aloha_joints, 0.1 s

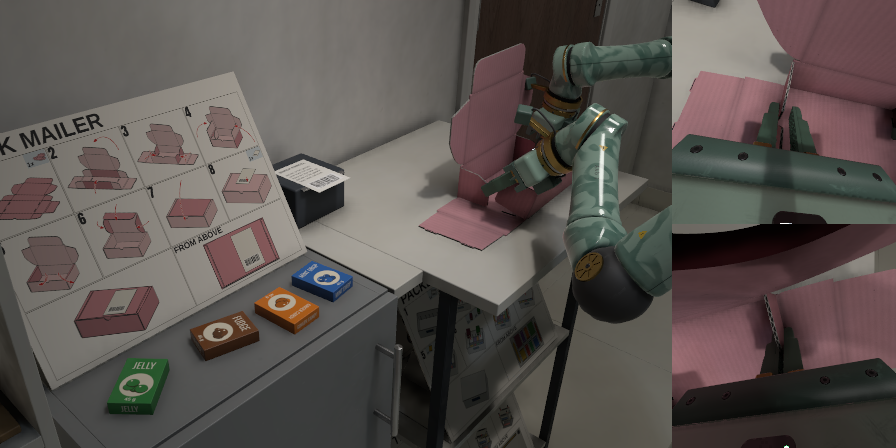R joints 76 25 -77 89 89 -103 94, 561 -111 17, 22 0 -98, -2 -100 0, 3. L joints 42 22 -54 115 32 -105 90, 543 97 46, 75 -1 -66, 0 -100 0, 15. Torso joints 280. Base. Camera 72 1045 542, 58 -65 -49, -75 -66 -1
[0.727, 0.390, -0.943, 2.003, 0.557, -1.832, 1.573, 0.14, 1.318, 0.442, -1.348, 1.551, 1.556, -1.797, 1.645, 0.02, 0.280, 0.000, 0.000, 0.000]

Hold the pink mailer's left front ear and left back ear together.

[0.732, 0.386, -0.941, 1.995, 0.560, -1.831, 1.571, 0.11, 1.309, 0.433, -1.348, 1.521, 1.548, -1.784, 1.622, 0.05, 0.280, 0.000, 0.000, 0.000]
